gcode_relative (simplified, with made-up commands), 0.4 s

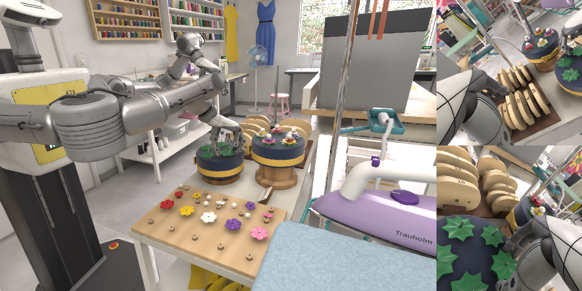R 570 227 121, 0 0 -100, 76 65 0, 46, tips 13 18 134, 26 81 135, 7 80 135, -11 47 60. L 402 502 270, 0 0 -100, -100 0 0, 104, tips 9 10 133, 25 -112 135, 6 -113 135, -11 -113 131. Base. Camera 831 -468 452, -36 85 -38, 93 37 -5

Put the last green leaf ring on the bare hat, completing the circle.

T1 G91 G1 X0.1 Y0.1 Z-3.5 A0.0 B0.0 C0.0 S48.3
T1 M100 (thumb) -0.2 -14.5 1.4
T1 M100 (index) 1.7 8.1 1.0
T1 M100 (middle) 0.0 6.3 1.6
